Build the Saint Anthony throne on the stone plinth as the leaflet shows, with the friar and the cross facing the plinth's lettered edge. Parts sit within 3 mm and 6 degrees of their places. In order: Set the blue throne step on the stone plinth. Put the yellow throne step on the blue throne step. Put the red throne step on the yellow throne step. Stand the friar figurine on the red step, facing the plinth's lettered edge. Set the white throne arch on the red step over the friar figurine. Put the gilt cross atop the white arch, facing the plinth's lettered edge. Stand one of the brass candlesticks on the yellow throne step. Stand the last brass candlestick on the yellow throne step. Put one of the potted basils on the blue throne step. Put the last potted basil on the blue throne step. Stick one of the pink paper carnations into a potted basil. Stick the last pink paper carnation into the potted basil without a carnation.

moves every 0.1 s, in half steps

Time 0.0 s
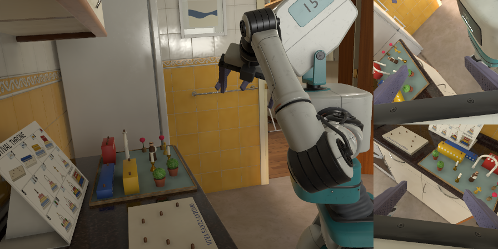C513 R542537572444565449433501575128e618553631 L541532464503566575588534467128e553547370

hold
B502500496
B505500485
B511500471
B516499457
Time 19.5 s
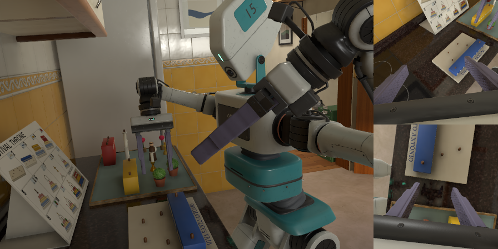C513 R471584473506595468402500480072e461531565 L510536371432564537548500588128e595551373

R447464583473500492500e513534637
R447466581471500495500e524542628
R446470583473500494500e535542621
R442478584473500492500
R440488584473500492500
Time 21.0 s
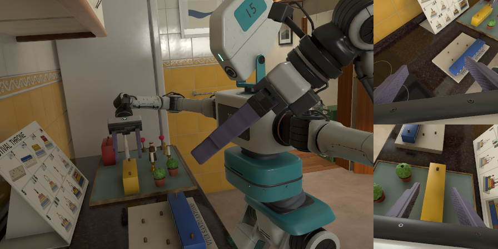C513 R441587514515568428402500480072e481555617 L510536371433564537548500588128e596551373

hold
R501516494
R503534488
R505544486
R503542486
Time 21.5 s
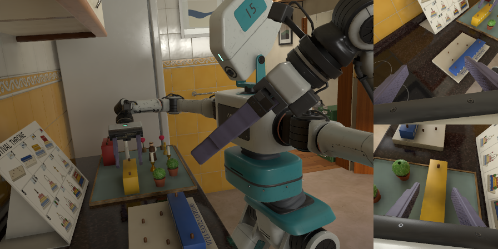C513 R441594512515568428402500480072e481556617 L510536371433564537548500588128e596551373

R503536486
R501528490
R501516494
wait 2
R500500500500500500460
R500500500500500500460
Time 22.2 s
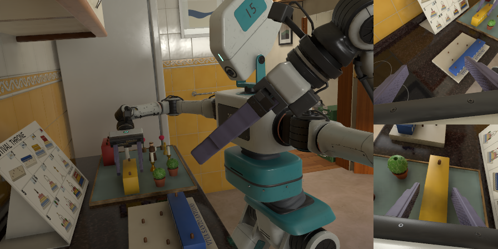C513 R442599510515568428402500480072e480558616 L510536371433564537548500588128e596551373

R500500500500500500460
hold
R500500500500500500460
R500500500500500500490
R500500500500500500490
R500500500500500500490
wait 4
R501486494
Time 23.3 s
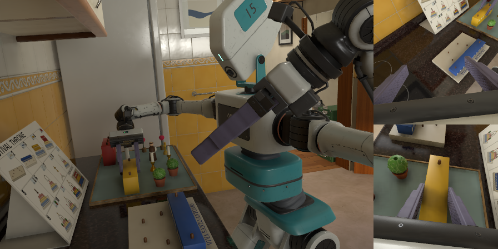C513 R442599510515568428402500480049e480558616 L510536371433564537548500588128e596551373

R506474483e491488493
R516466456e480484482
R528468431e473486470
R534472414
R537476406
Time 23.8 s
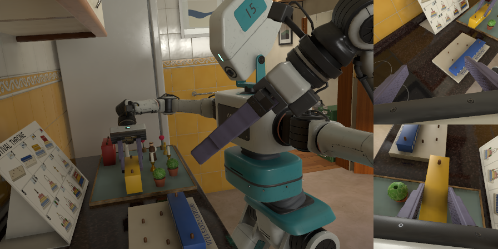C513 R448591494515569429402500480049e474555609 L510536371433564537548500588128e595551373

R539478402
R541480400
R541482400e461480427
R541484402e467474427
R539484402 Le498498500
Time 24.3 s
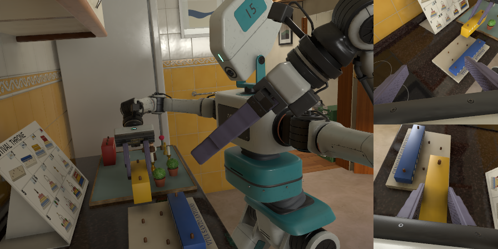C513 R459587466515569429402500480049e463550590 L510537371433564537548500588128e595551373

R539484402
R539482402
R541486402498500500500
R543490402
R545498405
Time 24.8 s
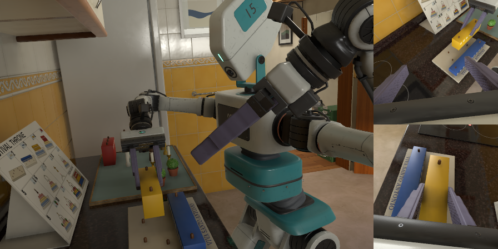C513 R471584439515568429402500480049e458544565 L510536371433564537548500588128e596551373

R544512412
R537526420
R523534446
R512534473
R503520492
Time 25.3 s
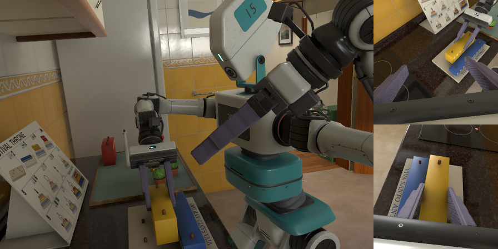C513 R478592424515568428402500480049e459545547 L510536371433564537548500588128e596551373

R498506500
hold
hold
R504500502
R506502501
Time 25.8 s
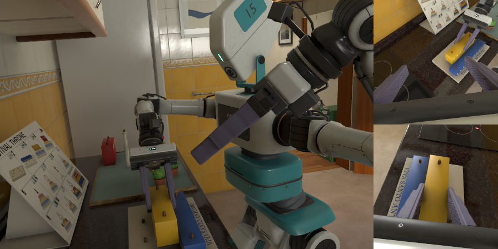C513 R478592424515568428402500480049e459545547 L510536371433564537548500588128e596551373

R504504502
R502504502
R500508502
R500514500
R500514500
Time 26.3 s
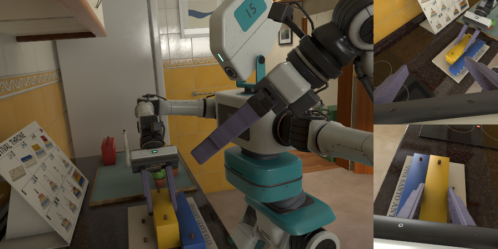C513 R479595424515568428402500480049e459546547 L510536371433564537548500588128e596551373

R500512500
hold
R500502500
hold
hold
R500502500500500500522
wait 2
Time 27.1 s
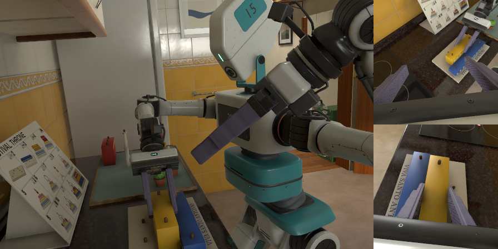C513 R479596424515568428402500480049e459547547 L510536371433564537548500588128e596551373

hold
hold
hold
R499490508
R496476520
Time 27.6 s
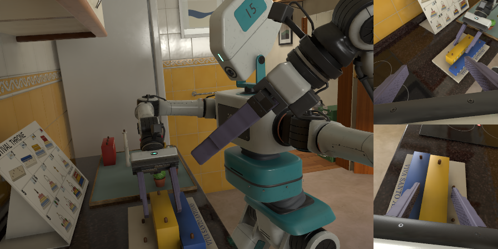C513 R479595426515568428402500480071e459547548 L510536371433564537548500588128e596551373

R488464543
R478458570e497480571
R468456589
R463458596
R457462596504500500500
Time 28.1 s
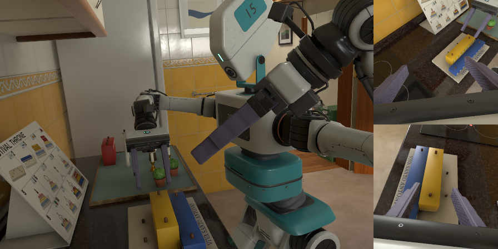C513 R471584447514568428402500480071e458543568 L510536371433564537548500588128e596551373

R451466595506500501500
R446466593506498501500
R444468592508498501500
R440470592508500501500e519494556
R438472590508500501500e521492552
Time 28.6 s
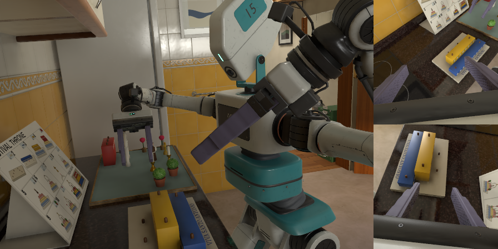C513 R456575472513572432402499480071e463543588 L510536371432564537548500588128e596551373

R438474592508500501500
R438476592508500501500
R438478592508500501500
R438480594508500501500
R441484596508500501500
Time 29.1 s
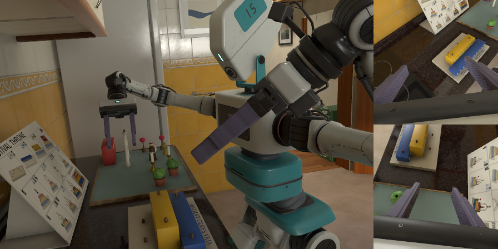C513 R439569497512577437402500480071e468543599 L510536371433564537548500588128e596551373

R443488596508500501500e516492525
R445492598508500501500
R447494599510500501500
R449498601510500501500
R451502603508500503500
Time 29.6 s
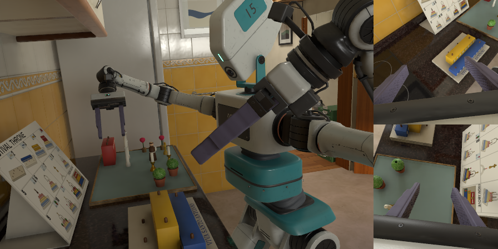C513 R425567525512581443402500480071e472543604 L510536371432564537548500588128e596551373

R454506605508500503500
R457508604508500501500
R459510604508502501500
R459514604508502503500
R460516606508500503500e498488496
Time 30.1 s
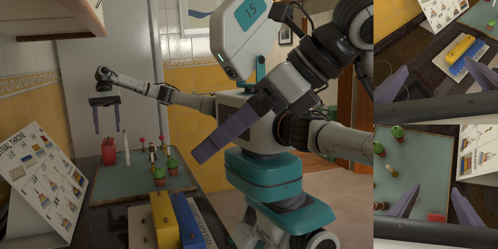C513 R414570553510585448402500480071e473543607 L510536371432564537548500588128e596551373

R461520604508500501500e493486489
R463524602508500501500e490488483
R465528600508500501500
R471532581
R481532552
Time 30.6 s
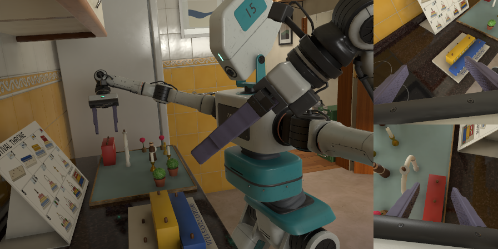C513 R406576578510587451402500480071e470540601 L510536371432564537548500588128e596551373

R490526527
R495512511
hold
hold
hold
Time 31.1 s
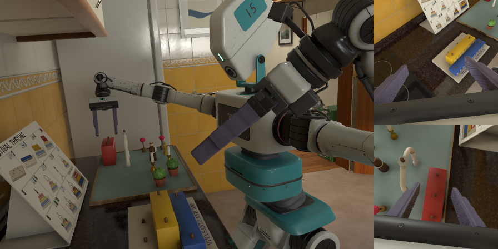C513 R405579581510587452402500480071e469541599 L510536371433564537548500588128e596551373

R500520496
R501538492
R501548490
R501546490
R501540492
